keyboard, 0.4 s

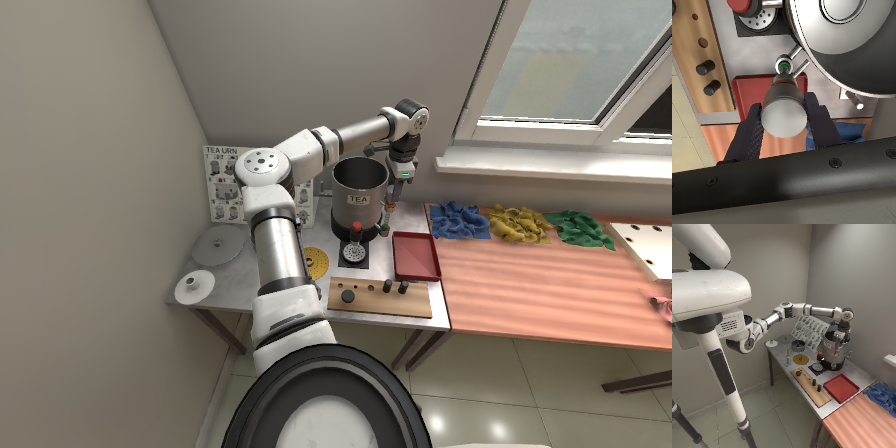R 169 472 550, 0 100 0, -8 0 100, 41. Base. Camera 743, 0 74 67, 100 0 0

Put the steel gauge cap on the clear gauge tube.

> f11 x5
